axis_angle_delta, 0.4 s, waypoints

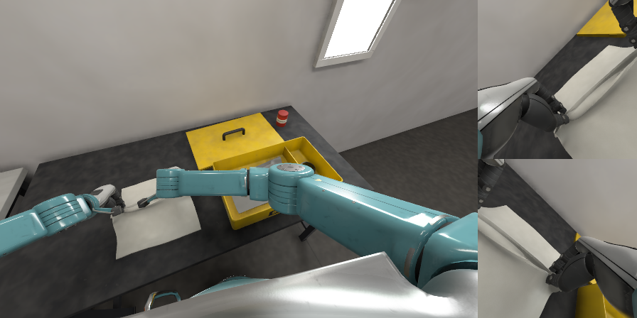R 467 135 80, 1 1 -100, 99 15 1, 3, tips 16 32 124, 21 49 125, 6 50 125. L 437 332 80, 0 0 -100, -99 -15 0, 0, tips 17 -34 124, 22 -49 125, 4 -46 125. Base. Head -11 50. Camera 114 -15 635, 62 -13 -77, -20 -98 0

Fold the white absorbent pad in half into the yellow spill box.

right position: 0.0 0.0 1.0; rotation: -0.78 0.62 -0.04 0.2; gripper: 0.0; thumb: 0.4 3.6 -1.6; index: -0.4 -2.4 -1.3; middle: 0.0 -1.1 -0.6
left position: 0.0 0.0 0.8; rotation: 0.46 -0.80 -0.39 0.2; thumb: 0.2 -3.7 -1.7; index: -0.4 2.4 -1.3; middle: 0.1 1.1 -0.6
base: 0.0 0.0 0.0
head: 0.2 0.1
